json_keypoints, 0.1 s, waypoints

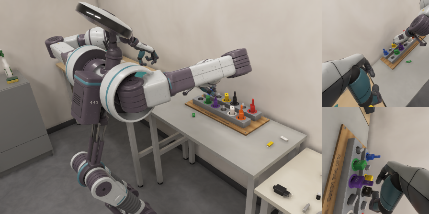R 770 10 158, 53 -56 -64, 73 69 1, 15, tips 24 33 133, 26 83 135, 9 54 90. L 532 396 327, 0 1 -100, -97 26 0, 15, tips 24 -33 133, 26 -82 135, 9 -55 92. Base. Camera -432 -1093 1008, 49 72 -50, 79 -61 -9
{"right": {"points": [706.6, 77.4, 235.0, 757.5, -1.6, 158.3, 783.0, 22.4, 158.4], "thumb": [24.2, 33.1, 133.1], "index": [25.8, 82.8, 134.9], "middle": [8.7, 54.2, 90.1]}, "left": {"points": [531.8, 395.3, 446.6, 515.1, 400.5, 326.6, 548.7, 391.5, 326.6], "thumb": [24.4, -33.3, 133.4], "index": [25.8, -82.3, 134.9], "middle": [8.6, -54.7, 92.5]}, "base": [0.0, 0.0, 0.000]}

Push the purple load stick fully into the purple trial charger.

{"right": {"points": [702.5, 71.7, 213.0, 752.7, -7.8, 136.4, 778.1, 16.0, 136.2], "thumb": [23.9, 33.4, 133.1], "index": [25.8, 83.0, 134.9], "middle": [8.7, 54.2, 93.1]}, "left": {"points": [532.3, 395.2, 446.7, 514.7, 400.6, 326.8, 549.6, 391.2, 326.7], "thumb": [24.9, -33.2, 133.8], "middle": [8.6, -54.7, 92.6]}, "base": [0.1, -0.2, 0.000]}
